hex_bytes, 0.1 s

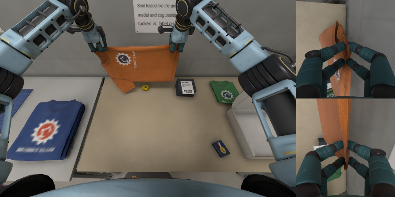R 129 318 535, 0 91 41, 0 -41 91, 0, tips 19 -9 129, 19 7 128, -19 10 129, -19 -7 128. L -229 317 534, 1 91 41, 0 -41 91, 1, tips 19 11 129, 19 -7 128, -19 -8 129, -19 9 129. Base. Head 0 54. Camera 669, 0 82 58, 100 0 0

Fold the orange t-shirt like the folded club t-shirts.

80181781D7DA7FE802FFF80080080080080080080080080080080080080081881C7CC8007FEFFF800800800800800800800800800800800800800800800800800
